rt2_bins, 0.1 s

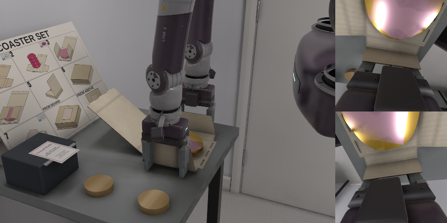R 394 -188 867, 0 1 -100, 100 -3 0, 75. L 405 32 865, 0 -1 -100, -100 4 0, 75. Base. Camera 165 723 1340, 29 -86 -42, -95 -32 0

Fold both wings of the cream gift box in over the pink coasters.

0 129 129 130 128 128 128 52 128 127 131 128 128 128 52 128 128 128
